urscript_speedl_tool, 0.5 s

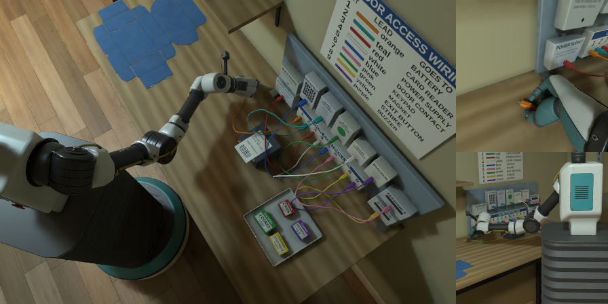R 33 1201 767, 12 82 56, 98 0 -22, 11, tips 15 29 124, 15 65 125, 7 44 74, -10 41 66, -21 39 60. Base. Camera 1216, -4 93 36, 100 5 0

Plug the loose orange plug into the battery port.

speedl(in_tool([-0.002, 0.000, 0.003, 0.00, 0.00, 0.00]), a=5)
rq_move(240)
set_thumb([0.001, 0.010, 0.000])
set_index([0.000, -0.005, 0.000])
set_middle([0.000, 0.000, 0.000])
set_ring([0.000, 0.000, 0.000])
set_little([0.000, 0.000, 0.000])
set_base([0.000, 0.000, 0.000])
